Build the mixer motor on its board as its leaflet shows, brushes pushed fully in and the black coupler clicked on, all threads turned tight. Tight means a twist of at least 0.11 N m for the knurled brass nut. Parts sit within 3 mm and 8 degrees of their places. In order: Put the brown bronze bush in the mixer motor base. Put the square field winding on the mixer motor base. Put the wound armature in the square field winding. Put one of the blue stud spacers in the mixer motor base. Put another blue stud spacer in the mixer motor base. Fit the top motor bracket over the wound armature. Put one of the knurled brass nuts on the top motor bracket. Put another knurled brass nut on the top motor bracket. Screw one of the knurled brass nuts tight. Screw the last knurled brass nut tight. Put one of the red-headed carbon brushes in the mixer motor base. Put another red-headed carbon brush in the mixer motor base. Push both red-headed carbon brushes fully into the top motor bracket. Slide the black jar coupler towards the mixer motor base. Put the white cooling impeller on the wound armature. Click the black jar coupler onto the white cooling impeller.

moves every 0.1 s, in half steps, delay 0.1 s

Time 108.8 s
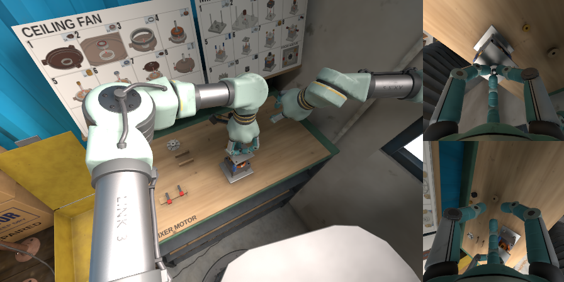C555 R557620366484585551518553417031t500476647i521512647m480512646e634561319 L522632335504600496481505598012t500514643i511492643m488492644e466554297

L498508490
L498502488
L498500490498496501500
L498500494500494500500
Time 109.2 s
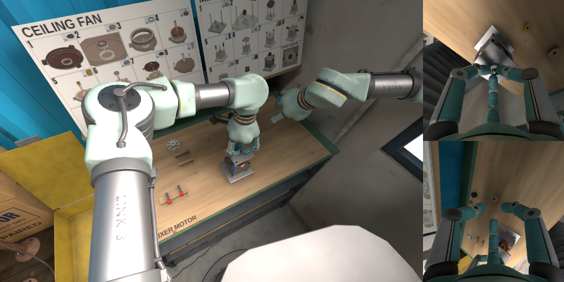C555 R557620366484585550518553417031t500476647i521512647m480512646e634561319 L522632334503600496481505598012t500514644i511493643m488493644e465554297

L498500494500492500500
L498500494500492500500
hold
hold
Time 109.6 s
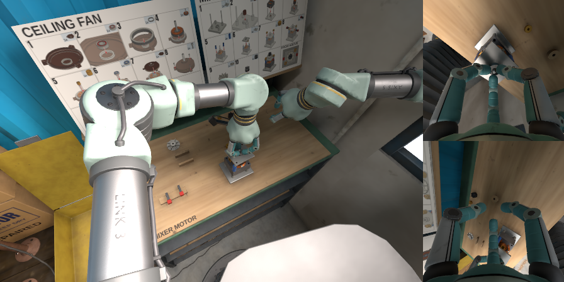C555 R557620366484585550518553417031t500476647i521512647m480512646e634560319 L522632334504600496477505597012t500514644i512493643m488493644e465553297

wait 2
L499500496500502500500
L499500498500506500500
L499500498500508500500
L499500496500508500500
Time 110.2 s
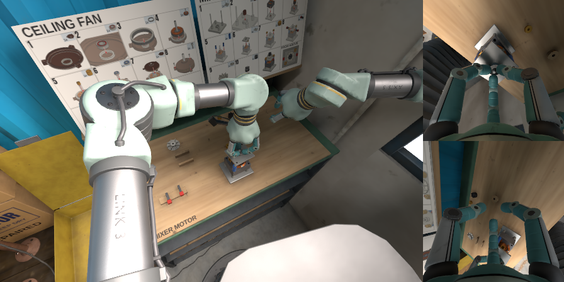C555 R557620366484585551518553417031t500476647i521512647m480512646e634560319 L522632334504600496477505597012t500514644i512493643m488493644e465553297

L496500495500508500500
L496500495499510498500
L498500494499510498500
L498500494500508500500
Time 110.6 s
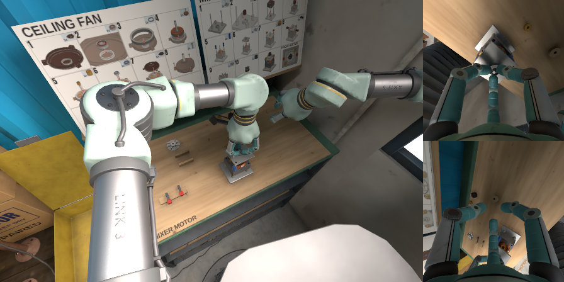C555 R557620366484585551518553417031t500476647i521512647m480512646e634560319 L522632334503600496483505598012t500514644i511493643m488493644e465554297

hold
L500500496500504500500
hold
L500502496500500500500
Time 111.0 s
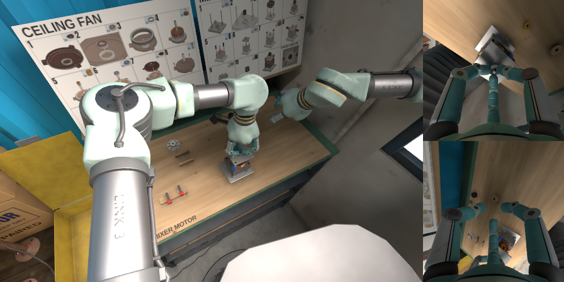C555 R557620366484585550518553417031t500476647i521512647m480512646e634560319 L522632334503600496487505599012t500515644i511493643m488493644e465554297

L499502496500496500500
L499500496498494501500
L497500497498492501500
L497502497498492501500
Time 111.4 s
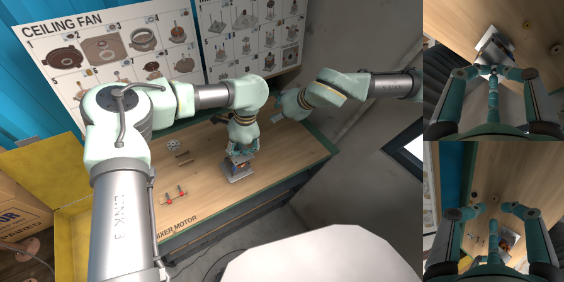C555 R557620366484585551518553417031t500476647i521512647m480512646e634560319 L523632334504600496485505599012t500514644i511493643m488493644e465554297

L499508496500494500500
L499514496
L498516494
hold
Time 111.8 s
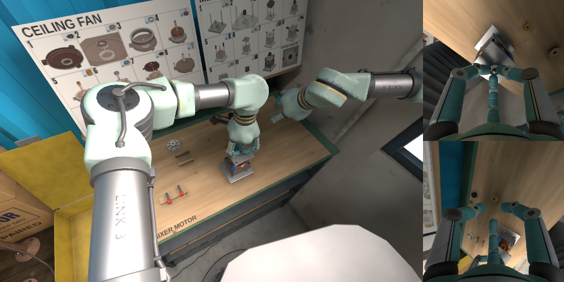C555 R557620366484585551518553417031t500476647i521512647m480512646e634560319 L523632334504600496482504598012t500514644i512493643m488493644e465554297

hold
L499508496
L498502494
L496500495498496501500
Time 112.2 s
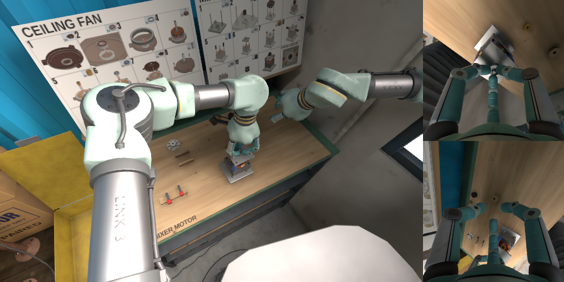C555 R557620366484585551518553417031t500476647i521512647m480512646e634561319 L523632334503600496481504598012t500514644i512493643m488492644e465554297

L496500495498494501500
L496500495498492501500
L497500493500492500500
L499500492500494500500
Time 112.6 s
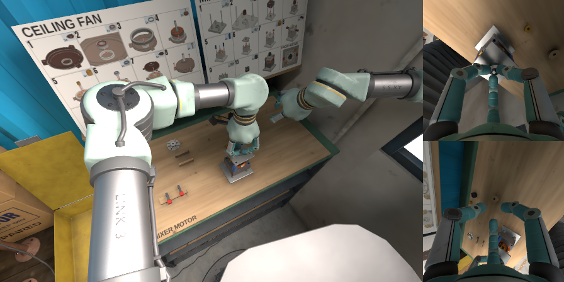C555 R557620366484585550518553417031t500476647i521512647m480512646e634561319 L522632334503600496479505598012t500514644i512493643m488493644e465554297

L500500494
L501500497
hold
L502500499499502498500
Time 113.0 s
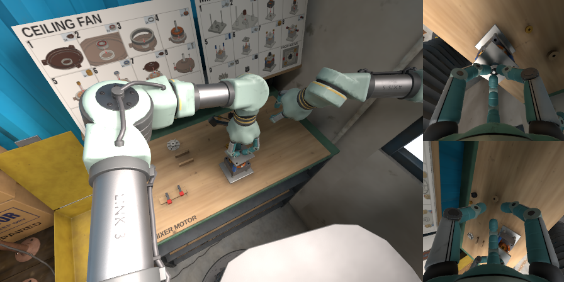C555 R557620366484585551518553417031t500476647i521512647m480512646e634560319 L522632334503600496476505597012t500514644i512493643m488493644e465553297

L500500500499506498500
L497500499500508500500
L495500498500508500500
L494500496500508500500
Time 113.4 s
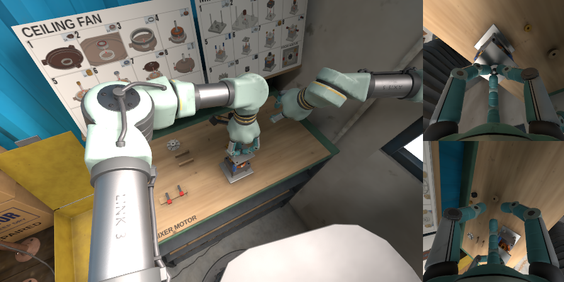C555 R557620366484585551518553417031t500476647i521512647m480512646e634560319 L523632334504600496479505598012t500514644i511493643m488493644e465554297

L494500496500510500500
L495500493500510500500
L499500492500508500500
hold
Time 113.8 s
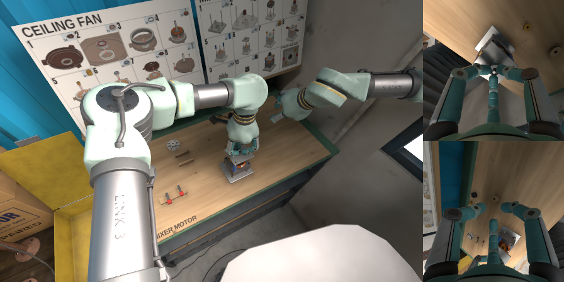C555 R557620366484585551518553417031t500476647i521512647m480512646e634560319 L522632334503600496485505599012t500515644i511493643m488493644e465554297

L502500493500502500500
L502500495
L503500497
L500502500500498500500
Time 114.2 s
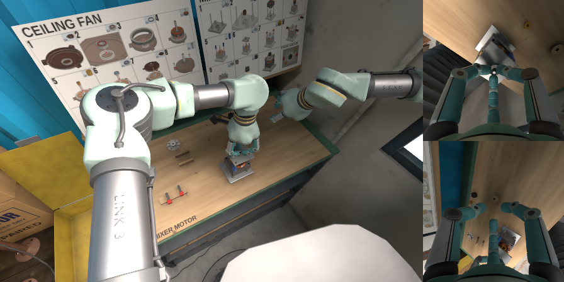C555 R557620366484585550518553417031t500476647i521512647m480512646e634560319 L523632333503600496487505599012t500515644i511493643m488493644e465554297

L497502499500494500500
L497500497500492500500
L496502495498492501500e504496500
L496508495
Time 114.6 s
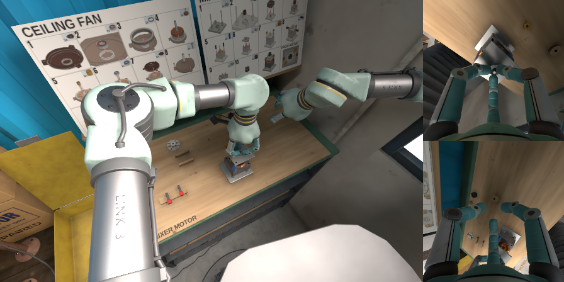C555 R557620366484585551518553417031t500476647i521512647m480512646e634560319 L523632334503600496484504599012t500515644i511493643m488493644e465554297

L499514496
L499516496500498500500
hold
L496516495
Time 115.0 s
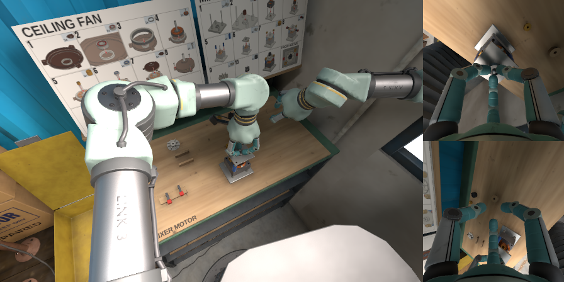C555 R557620365484585551518553417031t500476647i521512647m480512646e634561319 L523632334503600496482504598012t500514644i512493643m488493644e465553297

hold
hold
L498512494
L499508496
L500504496
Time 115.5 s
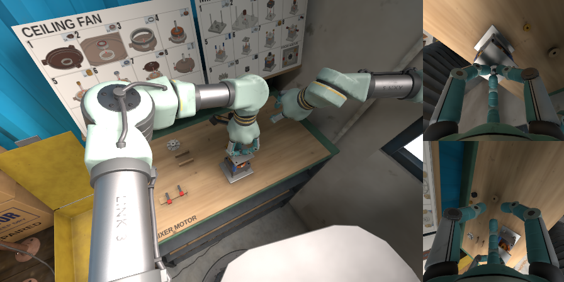C555 R557620366484585551518553417031t500476647i521512647m480512646e634561319 L523632334503600496481504598012t500514644i512493643m488493644e465553297

L501502497
L499502496502500499500
L498502494504502499500
L496502495506502500500
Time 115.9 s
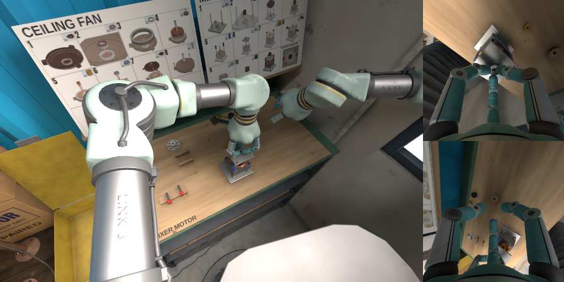C555 R556620366484585550518553417031t500476647i521512647m480512646e634561319 L523632334503600496481504598012t500514644i512493643m488493644e466553297

L496502495506502500500
L496502495507500502500
L496502495
L496502495
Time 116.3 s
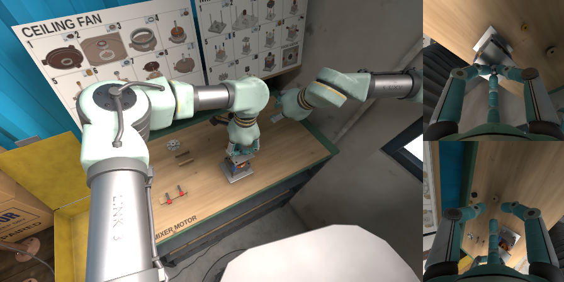C555 R557620366484585551518553417031t500476647i521512647m480512646e634561319 L523632334503600500482500598012t500514644i511493643m488493644e464553296

L494502496502498499500
hold
hold
L499502496
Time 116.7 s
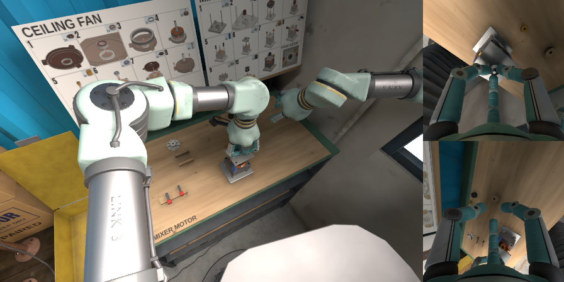C555 R557620366484585551518553417031t500476647i521512647m480512646e634561319 L522632334503600502482499598012t500515644i511493643m488493644e463553296

L499502496500502500500
L500502496501504502500
L499502496501506502500
hold
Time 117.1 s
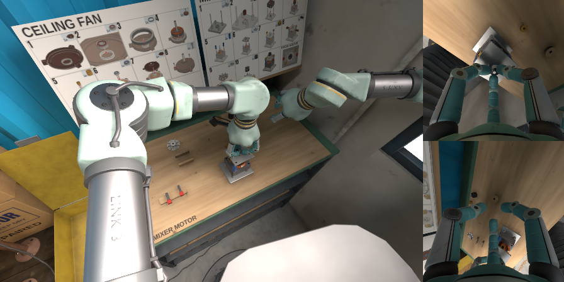C555 R557620366484585551518553417031t500476647i521512647m480512646e634561319 L522632334503600502483498599012t500515644i511493643m488493644e463553296

hold
L497502497500498500500
hold
L497504497
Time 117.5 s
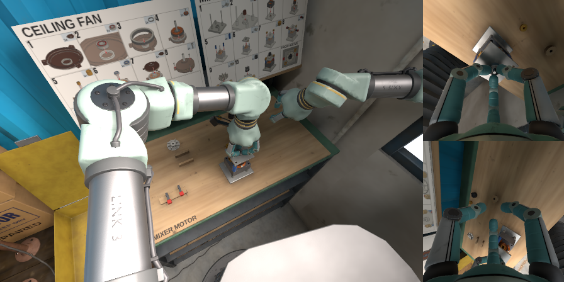C555 R557620366484585551518553417031t500476647i521512647m480512646e634561319 L522632334502600502484498599012t500515644i511493643m488493644e464553296

L497504497500498500500
hold
hold
L499500498i492505496
L501496497498500501500t500498499i496502499m505502498
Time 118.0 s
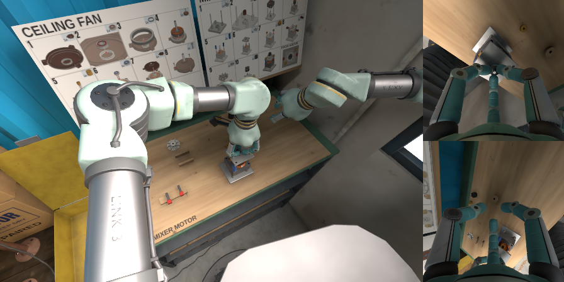C555 R557620366484585551518553417031t500476647i521512647m480512646e634561319 L522632334502600503483498598012t500515644i511493643m488493644e464553296

Lt500505501i504498502m497497501
L499496498496500501500t500510502i510494503m491494502
L498496501497500503500t500511502i512493503m489494502
L500496500497500503500m493496502
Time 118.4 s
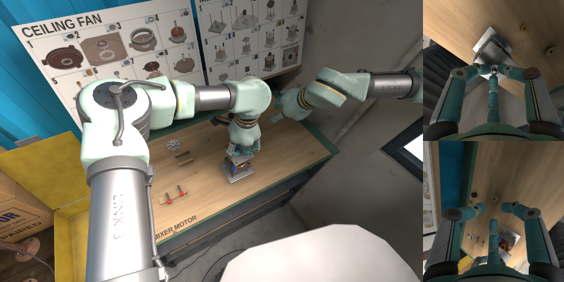C555 R557620366484585550518553417031t500476647i521512647m480512646e634561319 L523632334502600501483499599019t500519645i514492644m485491645e465552297

L499500498t500502501i504498501
L499502496
L499506496
L499506496i499500500
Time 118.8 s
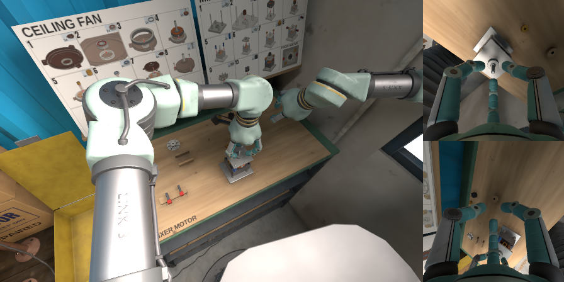C555 R557620366484585551518553417031t500476647i521512647m480512646e634561319 L523632334500600500483500599035t500526647i523487646m478487647e466552297

L499506498
L499504498
hold
hold
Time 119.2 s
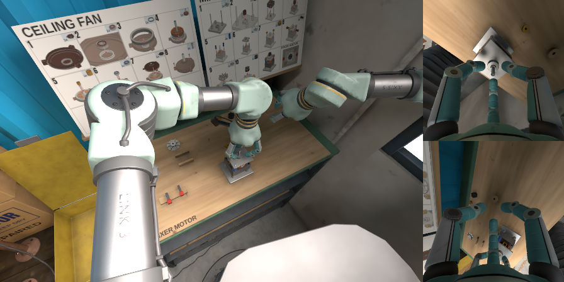C555 R557620366484585551518553417031t500476647i521512647m480512646e634561319 L523634334500600500483500599035t500525647i522487646m478487647e466554297

hold
R486506497496502500500t500501500i499500500 L499476496505500502500
R470516494491504499500t500504499i495497498m505497498 L494458496513500501500
R441536492482508498500t500501500i499500500m501500500 L480448493525500503500
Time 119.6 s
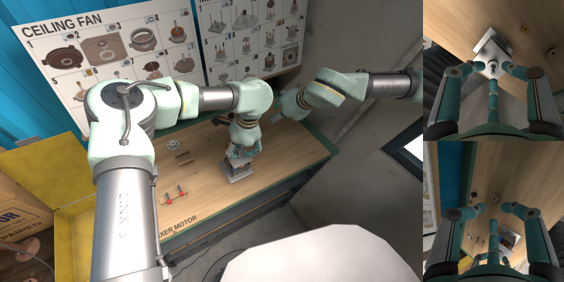C555 R555621366485586549518551416031t500477646i520512647m480512646e633561319 L523632334500600502483498599035t500525647i522487646m478487647e466553297

R417552489473512497500 L461454487534500504500
R399564487466514496500 L437468481538500505500
R393566487466516494500 L421480479541500506500
R392570485466516494500 L410488476539500507500
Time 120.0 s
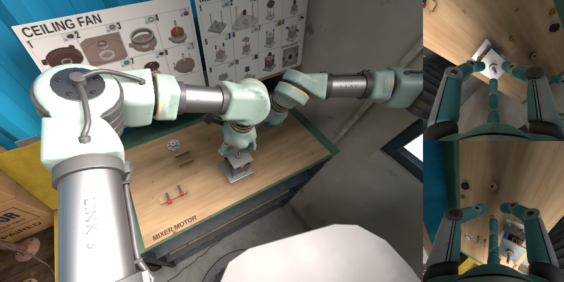C555 R540632364490593534512535407028t500478646i519511646m481511646e617565325 L515625333497597523483477596035t500525647i522487646m478487647e457545293

R394570487466516494500 L412490476539500507500
R403570487467516493500 L412490476538500505500
R413566490469516492500 L414490477538500505500
R441558492474514495500 L414492477539500507500
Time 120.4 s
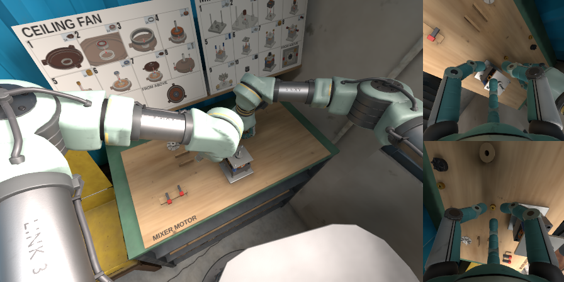C555 R521646361497599513503513401029t500478646i519512646m481511646e590573326 L498623330494588547484453587035t500525647i522487646m478487647e441544284

R471546496479512495500 L415492479539500507500
R496528500488508496500 L424492480536500505500
L436492484532500505500
R504500499500500500500 L455492487523500504500
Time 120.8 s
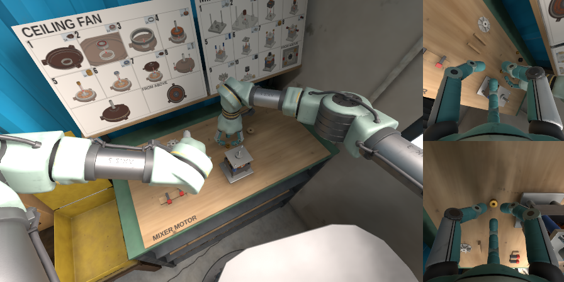C555 R515654361501600500496500400029t500478646i519512646m481511646e572579321 L482621327491574567486433573035t500525647i522487646m478487647e426550273

L471494492516500503500
L487496494
hold
hold
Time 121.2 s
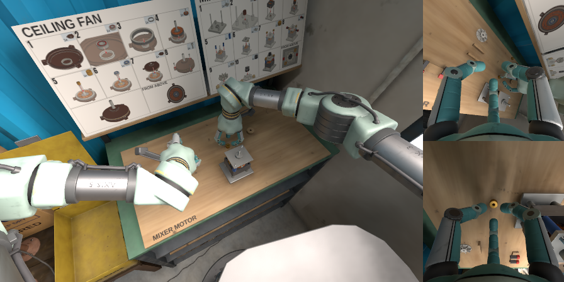C555 R515654361501600500496500400029t500478646i519512646m481511646e572579321 L476621325490567573487426566035t500525647i522487646m478487647e419555265

hold
hold
hold
R505496496 L506498500
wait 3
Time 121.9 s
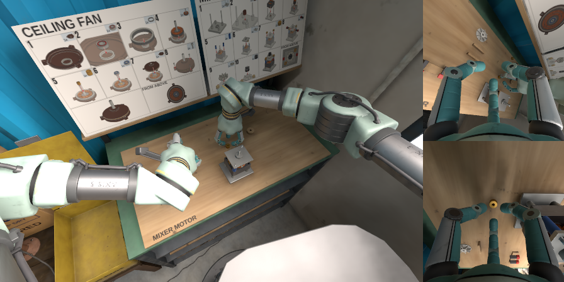C555 R515654361501600500496500400029t500478646i519512646m481511646e572579321 L476621326490567573487426566035t500525647i522487646m478487647e420555266

hold
R503506497
R503518497499500503500
R505532496
R503538497
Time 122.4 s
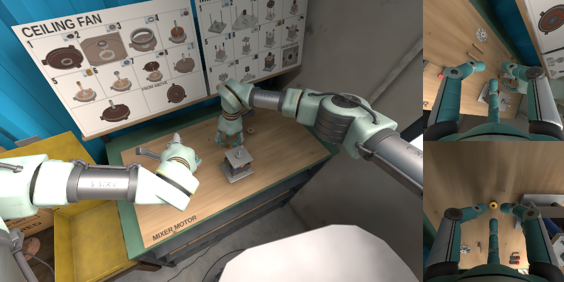C555 R515656361500600500496500400029t500478646i519512646m481511646e572580321 L476621326490567573487426566035t500525647i522487646m478487647e420555266

R503532497
R503520497
R504506499
R503500497
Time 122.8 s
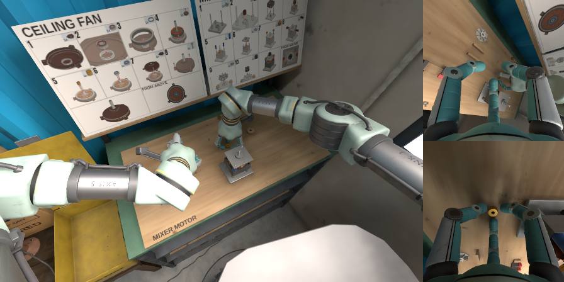C555 R515662361500600499496499400029t500478646i519512646m481511646e570584319 L476621326490567573487426566035t500525647i522487646m478487647e420555266

hold
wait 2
Rt500504500i497498500m503498500
Ri496497500
Rt500505500m504498500
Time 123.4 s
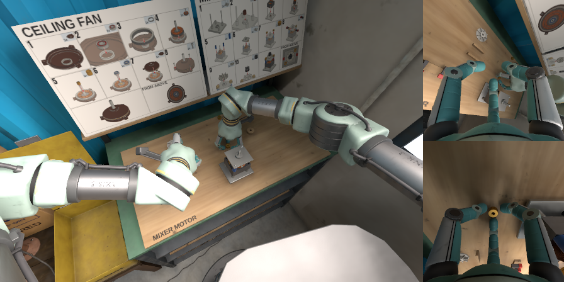C555 R515662361500600500496500400026t500479646i518511647m482511646e570584319 L477621326490567573487426566035t500525647i522487646m478487647e420555266

Rt500505500i496497500m504498500
Ri496498500m504498500
Rt500501499i498499499m501499499
Rt500504498i494497497m505497497
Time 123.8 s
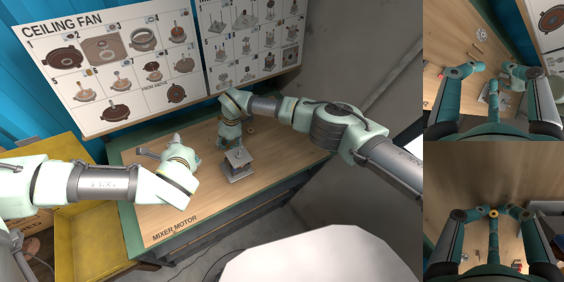C555 R515662361500600500496500400017t500484647i514508647m486509647e570584319 L476621326490567573487426566035t500525647i522487646m478487647e420555266

Rt500507497i491495495m509495495
Rt500508497i490494495m510494495
hold
hold
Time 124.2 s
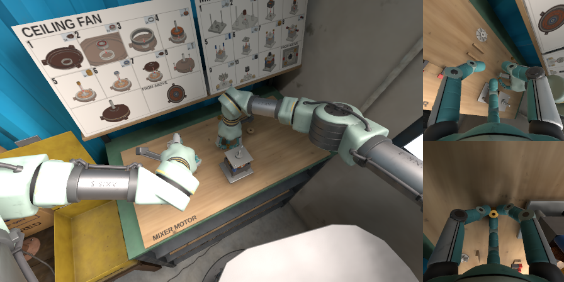C555 R515663361500600500496500400014t500486646i513507646m487508645e570585319 L476621326490567573487426566035t500525647i522487646m478487647e420555266

R503488497
R503478497m509495496
R504454499
R503434497
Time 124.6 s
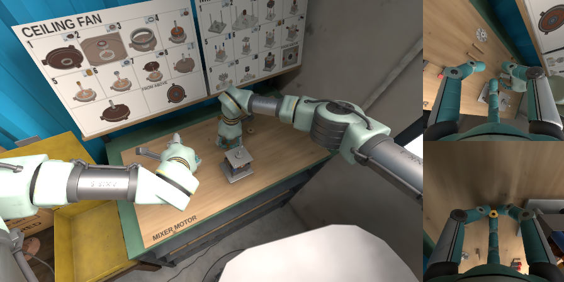C555 R515660360500600500496499400014t500485646i513507646m487508646e571584320 L476621326490567573487426566035t500525647i522487646m478487647e420555266

R506416493
R510412488
R517414477
R523420464
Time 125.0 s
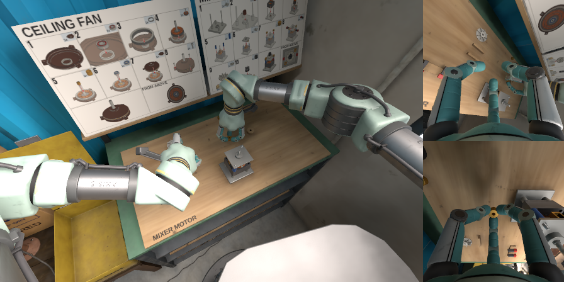C555 R516646359500600500496500400014t500485646i513507646m487508646e576575323 L476621326490567573487426566035t500525647i522487646m478487647e420555266

R531426447
R539432438
R542448435
R538468443
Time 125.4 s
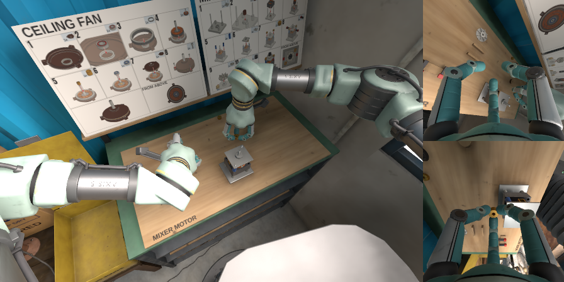C555 R522633350499600500496500400014t500485646i513507646m487508646e587566326 L477621326490567573487426566035t500525647i522487646m478487647e420555266

R526496460
R512514481
R503516492
hold
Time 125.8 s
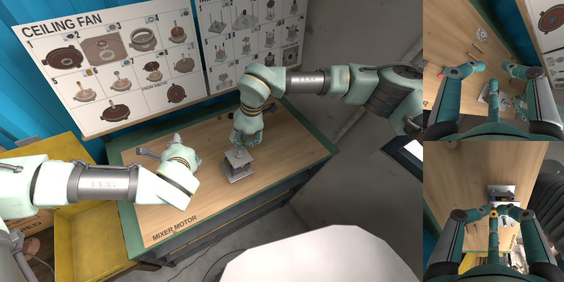C555 R526632343499600500496500400014t500485646i513507646m487508646e594565327 L477621326490567573487426566035t500525647i522487646m478487647e420555266

hold
hold
R502504499498500501500
R503512501
R503518501
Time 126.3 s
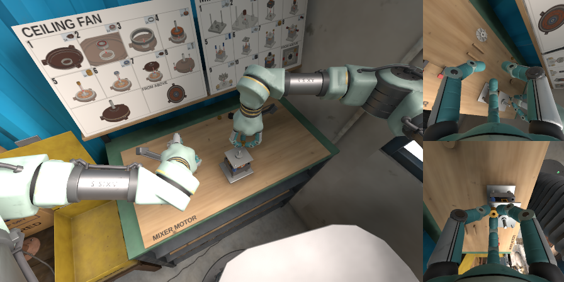C555 R525633343499600499496499400014t500485646i513507646m487508646e594566327 L477621326490567573487426566035t500525647i522487646m478487647e420555266

R502516499499500503500
R502512499
R502508499
hold
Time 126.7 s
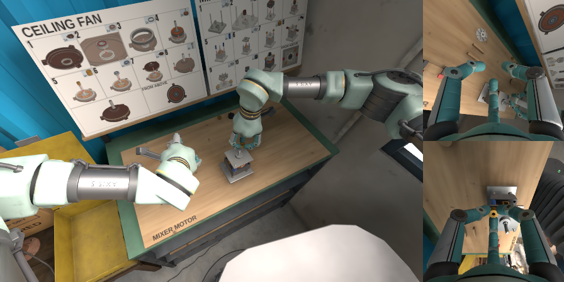C555 R525637344498600498496498400014t500485646i513507646m487508646e594569326 L477621326490567573487426566035t500525647i522487646m478487647e420555266

hold
Rt500503499i496498498m505497498
Rt500501500i499500500m501500500
Rt500498500i501501500m499501500
Rt500497500i502501500m497501500
Rt500496500i503501500m497501500
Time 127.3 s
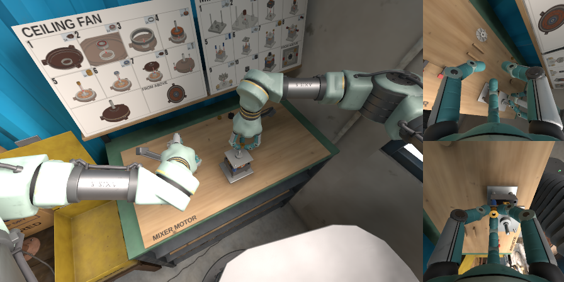C555 R525637344498600498496498400016t500485646i514508646m486509646e594569326 L477621326490567573487426566035t500525647i522487646m478487647e420555266

hold
Rt500498500i502501500
Rt500498500m499501500
Ri501501500m499501500
hold
R503492497i501501500
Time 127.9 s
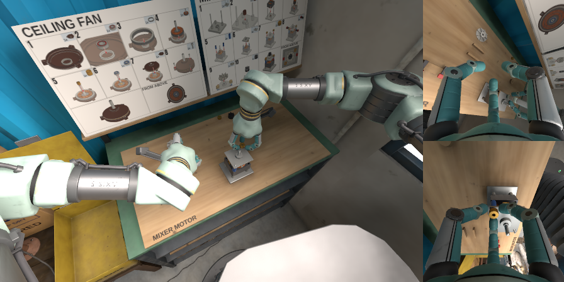C555 R525637344498600498496498400024t500480646i517510646m483510646e594569326 L477621326490567573487426566035t500525647i522487646m478487647e420555266

R503486497
R501480497
R502476499
R501480497
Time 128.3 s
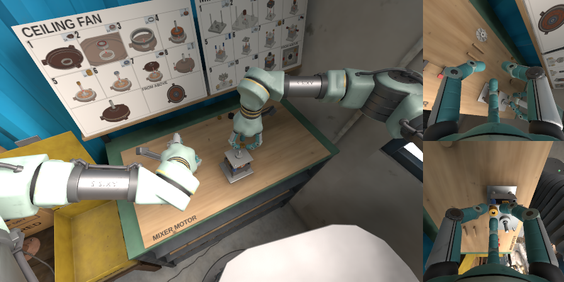C555 R525635344498600498496498400025t500479646i518510646m482510646e595568326 L477621326490567573487426566035t500525647i522487646m478487647e420555266

R501486497
hold
hold
R504498499
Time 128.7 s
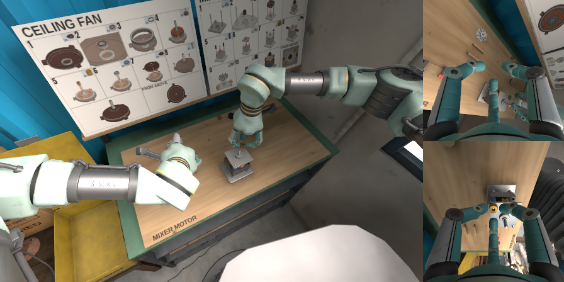C555 R525633344498600498496498400025t500479646i518510646m482510646e595566327 L477621326490567573487426566035t500525647i522487646m478487647e420555266

R504494499502500499500t500495500i504503500m495502500 L501496497
R504476499506498500500 L493496492499498503500
R501460502511496502500m496502500 L480496486500498504500
R494466517521494505500 L462498478499496509500
R486488537530490506500 L451498472500496511500
